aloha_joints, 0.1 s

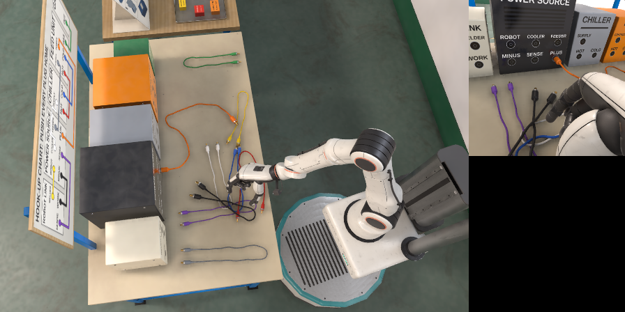R joints 51 20 141 -38 -38 69, 471 -273 86, 39 28 -88, 65 -75 5, 55, tips 21 14 177, 21 119 178, 9 62 106, -14 57 94, -30 55 84. Torso joints 584. Base. Camera 693 146 1683, -15 -35 -93, -94 33 3
[0.888, 0.352, 2.453, -0.661, -0.669, 1.210, 0.40, 0.021, 0.014, 0.177, 0.021, 0.119, 0.178, 0.009, 0.062, 0.106, -0.014, 0.057, 0.094, -0.030, 0.055, 0.084, 0.584, 0.000, 0.000, 0.000]

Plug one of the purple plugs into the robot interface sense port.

[0.742, 0.336, 2.485, -0.273, -0.636, 1.023, 0.41, 0.021, 0.014, 0.177, 0.021, 0.119, 0.178, 0.008, 0.062, 0.106, -0.014, 0.058, 0.094, -0.030, 0.055, 0.084, 0.584, 0.000, 0.000, 0.000]
